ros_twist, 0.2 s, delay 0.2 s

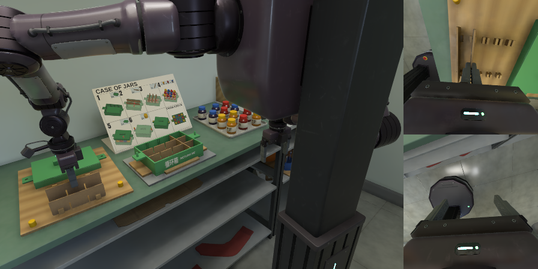R 286 -244 804, 0 0 -100, 0 -100 0, 110. L 405 499 877, 1 0 -100, 99 10 1, 2. Base. Camera -378 443 1349, 80 -42 -43, -48 -88 -4

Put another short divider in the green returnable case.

right_twist: {linear: {x: 0.000, y: 0.000, z: 0.000}, angular: {x: 0.00, y: 0.00, z: 0.00}}
right_gripper: {position: 0.110}
left_twist: {linear: {x: 0.029, y: -0.110, z: 0.103}, angular: {x: -0.02, y: 0.02, z: -0.36}}
left_gripper: {position: 0.000}
cmd_vel: {linear: {x: 0.000, y: 0.000}, angular: {z: 0.00}}
